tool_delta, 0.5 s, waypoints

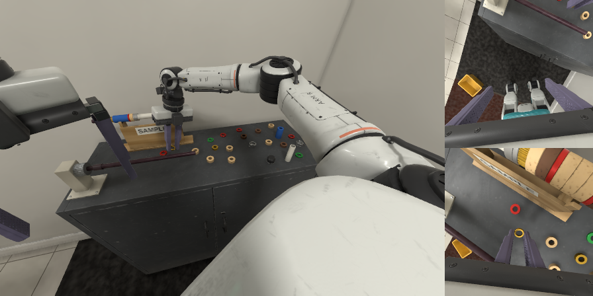R -198 390 465, -20 98 -7, 79 20 58, 23. L -214 206 129, 0 100 0, 72 0 70, 128. Head -44 40. Camera 455, 0 65 76, 100 0 0

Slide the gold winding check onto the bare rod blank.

R450541448544548454478 L500500500500500500500 E500500
